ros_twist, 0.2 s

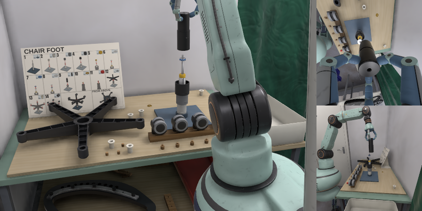R -77 -540 426, -12 -15 -98, -62 -76 19, 40, tips 0 -30 133, 24 13 132, -24 13 132. Base. Camera 294 576 581, -21 -89 -40, -97 24 -2

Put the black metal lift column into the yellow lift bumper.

twist: {linear: {x: 0.026, y: 0.054, z: -0.058}, angular: {x: 0.02, y: -0.01, z: 0.00}}
gripper: {position: 0.025}
thumb: {thumb_x: 0.000, thumb_y: 0.000, thumb_z: 0.000}
index: {index_x: 0.000, index_y: 0.000, index_z: 0.000}
middle: {middle_x: 0.000, middle_y: 0.000, middle_z: 0.000}
cmd_vel: {linear: {x: 0.000, y: 0.000}, angular: {z: 0.00}}
